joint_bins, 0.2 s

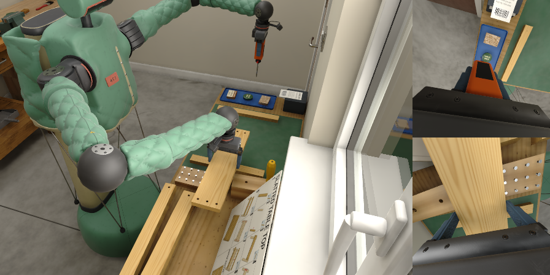R joints 99 45 -109 117 -90 77 -18, 676 -149 117, 0 -1 -100, -100 1 0, 104. L joints 117 78 -110 110 97 -93 32, 663 539 271, 0 -1 -100, 1 -100 1, 42. Torso joints 604. Base. Camera 904 -1049 1009, -24 73 -64, 95 32 0

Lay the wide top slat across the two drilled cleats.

126 112 131 124 129 127 142 217 128 128 128 128 128 128 128 74 128 128 128 128
